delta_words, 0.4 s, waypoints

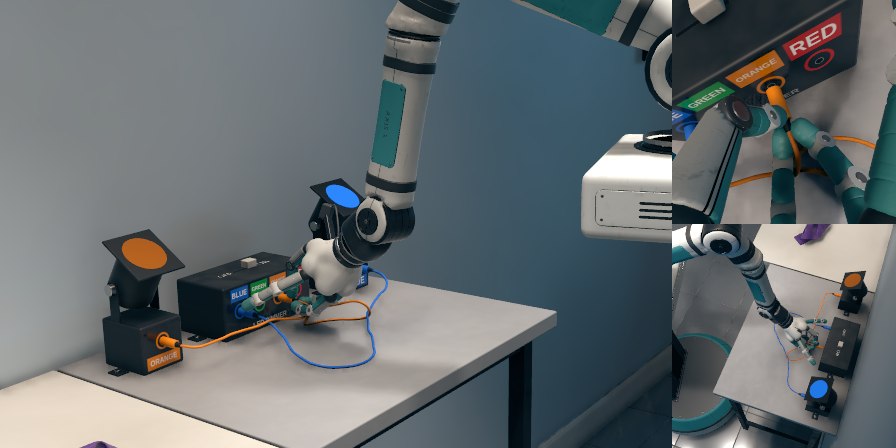R -80 499 1590, -57 63 53, 58 76 -29, 7, tips 0 -10 145, 101 -33 138, 8 10 146, -8 9 146, -101 -33 138. Base. Camera 1399, -1 23 97, 100 3 0

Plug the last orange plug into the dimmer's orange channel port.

R left 10 up 5 away 8 tipaway 0 close 7t500510494i490503506m493492494r507493494l510503506
